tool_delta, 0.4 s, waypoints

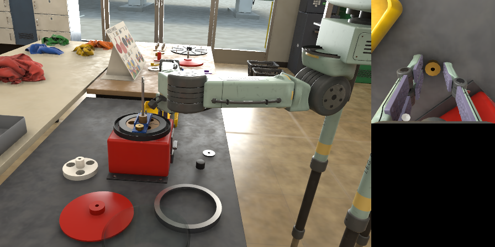R -43 527 1066, -1 100 0, 67 0 -74, 32. Base. Camera 554, 2 42 91, 100 -6 0

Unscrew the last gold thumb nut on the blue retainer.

R469549365500500475501
